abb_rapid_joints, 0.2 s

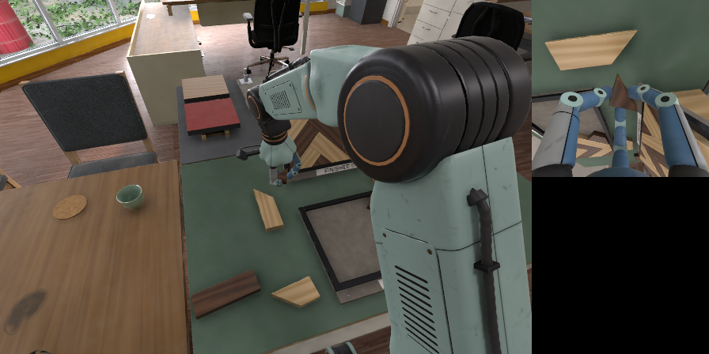R joints -6 22 90 -13 57 49, 514 13 91, 3 -16 -99, 80 -59 12, 26, tips 0 -21 147, 18 10 146, -19 11 146. Torso joints 171. Base. Camera 57 188 601, 66 -19 -72, -27 -96 0
MoveAbsJ [-6.0,21.8,89.6,-12.7,57.4,49.4], vmax, fine, tool0;
g_MoveTo 26.1;
Set_thumb [0.0,-21.1,146.7];
Set_index [17.6,9.7,146.5];
Set_middle [-19.1,10.8,146.2];
Set_torso [170.8];
Set_base [0.0,0.0,0.0];

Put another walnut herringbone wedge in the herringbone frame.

MoveAbsJ [0.0,18.6,95.0,-13.8,55.9,50.9], vmax, fine, tool0;
g_MoveTo 11.1;
Set_thumb [0.0,-17.7,145.1];
Set_index [12.4,6.9,144.2];
Set_middle [-15.4,8.9,144.6];
Set_base [-0.1,-0.1,0.0];
